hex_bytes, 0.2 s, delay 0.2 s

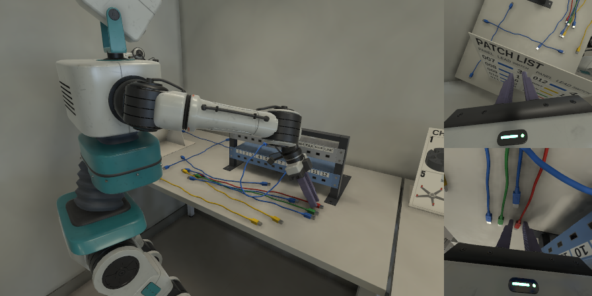R 334 510 770, 43 87 -25, 50 0 87, 26. L -350 261 1354, 34 94 -4, -11 0 -99, 23. Base. Camera 530, 0 36 93, 100 0 0

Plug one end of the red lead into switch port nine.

7FE7F7805800800800FF5800800800800800800D10800800800
